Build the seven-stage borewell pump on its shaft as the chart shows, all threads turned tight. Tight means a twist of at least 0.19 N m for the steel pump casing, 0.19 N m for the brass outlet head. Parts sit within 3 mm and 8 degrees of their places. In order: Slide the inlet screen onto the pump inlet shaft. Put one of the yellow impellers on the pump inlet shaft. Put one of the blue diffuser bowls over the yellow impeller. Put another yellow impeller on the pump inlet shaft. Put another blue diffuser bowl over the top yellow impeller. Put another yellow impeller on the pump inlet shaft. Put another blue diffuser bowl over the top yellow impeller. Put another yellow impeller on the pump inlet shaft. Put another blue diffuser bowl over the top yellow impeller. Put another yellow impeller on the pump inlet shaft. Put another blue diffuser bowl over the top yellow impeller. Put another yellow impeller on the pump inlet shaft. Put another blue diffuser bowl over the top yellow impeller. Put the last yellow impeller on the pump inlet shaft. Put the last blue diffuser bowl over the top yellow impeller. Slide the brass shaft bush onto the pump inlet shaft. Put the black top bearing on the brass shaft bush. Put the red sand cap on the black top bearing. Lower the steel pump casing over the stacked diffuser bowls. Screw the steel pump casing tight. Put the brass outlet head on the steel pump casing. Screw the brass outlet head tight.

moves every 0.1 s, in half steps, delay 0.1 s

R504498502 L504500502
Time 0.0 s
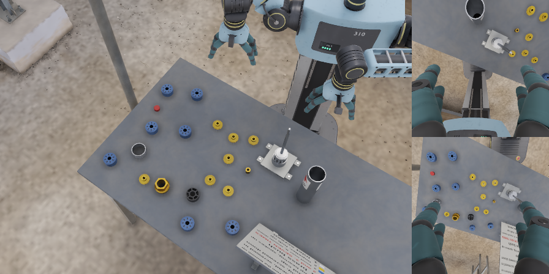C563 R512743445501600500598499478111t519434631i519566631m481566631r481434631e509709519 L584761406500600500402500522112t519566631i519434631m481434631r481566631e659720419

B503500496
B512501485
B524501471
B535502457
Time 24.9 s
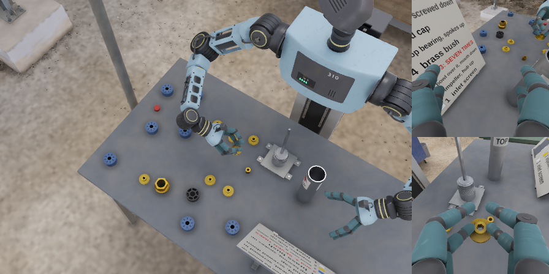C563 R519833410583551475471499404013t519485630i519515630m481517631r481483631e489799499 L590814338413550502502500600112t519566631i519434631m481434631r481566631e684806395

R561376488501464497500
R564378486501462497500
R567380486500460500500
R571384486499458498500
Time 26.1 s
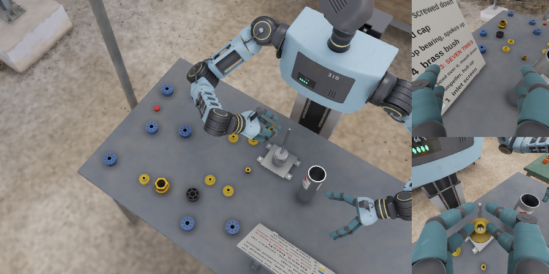C563 R545787405584551520523500403013t519485630i519515630m481517631r481483631e487795461 L590814338413550502502500600112t519566631i519434631m481434631r481566631e684806395

R499500503
hold
hold
R498502504
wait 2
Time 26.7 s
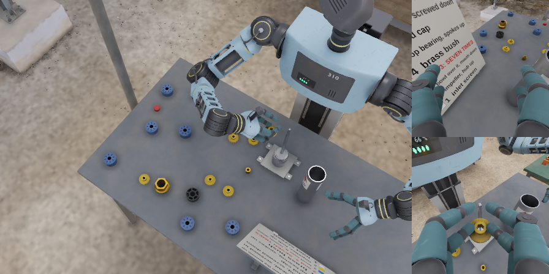C563 R544787405584550520523499403013t519485630i519515630m481517631r481483631e487795461 L590814338413550502502500600112t519566631i519434631m481434631r481566631e684806395

hold
R521500508
R542500514
R558500518500502500500
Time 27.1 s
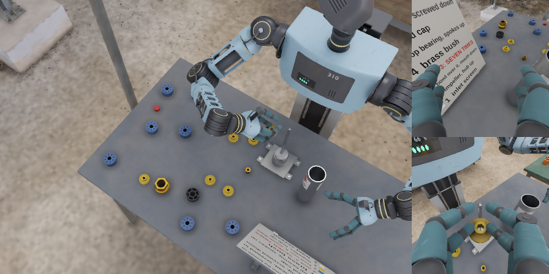C563 R546787406584550520523499403013t519485630i519515630m481517631r481483631e487795461 L590814338413550502502500600112t519566631i519434631m481434631r481566631e684806395

R564500519
R564500519
R561504518e507508496
R545512514
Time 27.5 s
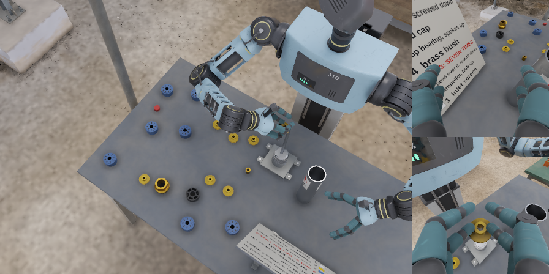C563 R557788409584551519522500403013t519485630i519515630m481517631r481483631e489798461 L590814338413550502502500600112t519566631i519434631m481434631r481566631e684806395

R527520509
R510526505
R502528503
R499530503
